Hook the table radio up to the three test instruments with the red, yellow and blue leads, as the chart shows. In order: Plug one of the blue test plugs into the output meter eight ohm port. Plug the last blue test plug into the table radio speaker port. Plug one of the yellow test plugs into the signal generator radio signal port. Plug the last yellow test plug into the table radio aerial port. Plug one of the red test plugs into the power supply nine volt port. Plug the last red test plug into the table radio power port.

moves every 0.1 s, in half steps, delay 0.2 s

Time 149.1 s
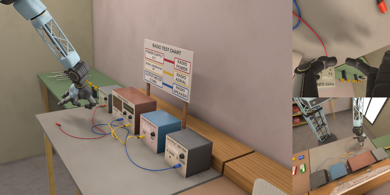C520 R412652625491587549401486507022t500476658i530625657m500522660r470625656e360497559

R449512438496432500500
R447514441496432500500
R451518444496438502500
R458518452498444502500
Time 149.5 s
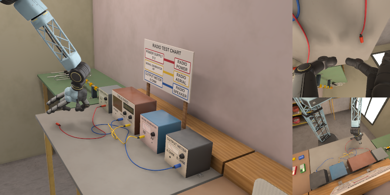C520 R401653613471588538409486461022t500476658i530625657m500522660r470625656e361497559

R466518460498454500500
R472516467498464500500
R479512477498474500500
R489506487498484500500
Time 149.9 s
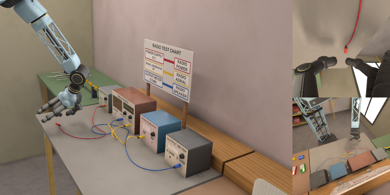C520 R391657602458588522433486427022t500476658i530625657m500522660r470625656e359501560

R496502494
hold
hold
hold
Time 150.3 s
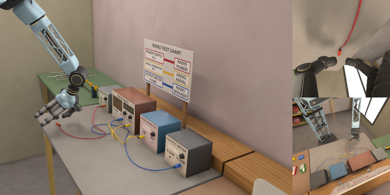C520 R389658599456588517440486421022t500476658i530625657m500522660r470625656e358502560

hold
R498506500
R496516502500502500500
R492528502
R492534502500504500500
R494534502
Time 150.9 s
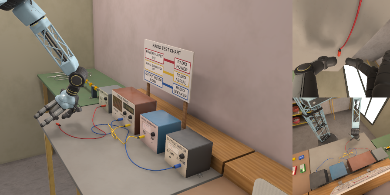C520 R388659599456588517440485421022t500476658i530625657m500522660r470625656e358503560

R496528502
R498522502
R498520498
R500514500
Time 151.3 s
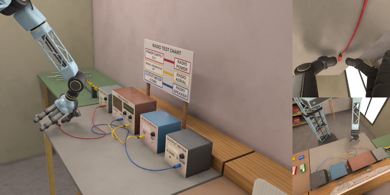C520 R387666600456588518439485422022t500476658i530625657m500522660r470625656e359509561

R500508500
hold
R500502500500502500500
hold
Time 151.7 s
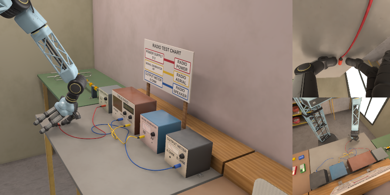C520 R387669600456588518439485422022t500477657i530625657m500522660r470625656e359510561

Rt500499502
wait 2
R500504498t500503501m500496500
Rt500504501m500495500
Rm500495500
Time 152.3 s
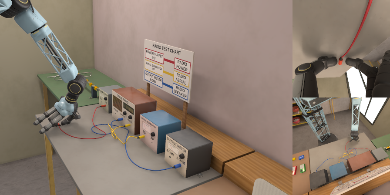C520 R387669600457588519438486423021t500477657i530625657m500522660r470625656e359510561

Rt500503501m500495500
Rt500503501m500495500
Rm500495500
Rt500503501m500495500
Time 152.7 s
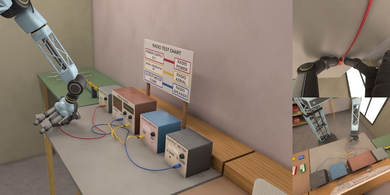C520 R387669600457588519438486423010t500482657i530625657m500515660r470625656e359510561

Rt500503501m500495500
Rt500503500m500495499
Rt500501499i500499500m500495497r500499501
Rt500506495i500496503m500487491r500496503
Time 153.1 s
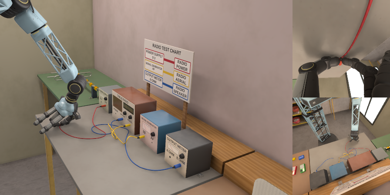C520 R387669600457588519438486423004t500484658i530625657m500512661r470625656e359510561

Rt500511492i500493506m500479485r500494505
R500502498t500513492i500492506m500478484r500492506
Ri500494505m500477485r500492506
Rt500514492i500495503r500492506
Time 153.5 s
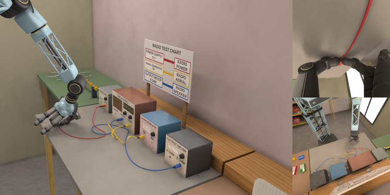C520 R387669600457588518438486423004t500484657i530616664m500511661r470621660e359510561

Ri500498501r500492505
Ri500498501r500492505
Ri500494504r500492505
hold
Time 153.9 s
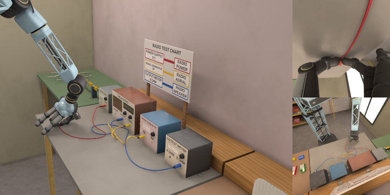C520 R387669600457588518438486423004t500484658i530609669m500511661r470610667e359510561

Rm500477484r500494504
R500500500i500498501r500494503
R500498500r500494503
R500490500r500494503
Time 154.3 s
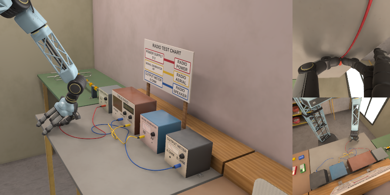C520 R387669600457588518438486423004t500484658i530603673m500511661r470603672e359510561

R500480500t500511494i500498501m500482488
R500476500t500508496i500496502m500487492r500495503e490486501
R500480498t500507496i500497501m500489493r500495503
R498488498i500498501
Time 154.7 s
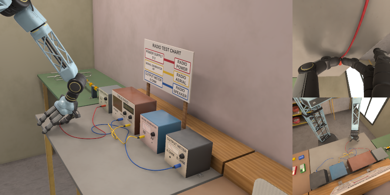C520 R387666600457588519438486423004t500484658i530602674m500511661r470597675e358508561

Ri500498501m500489494r500498501
hold
hold
R500496500
R500492500
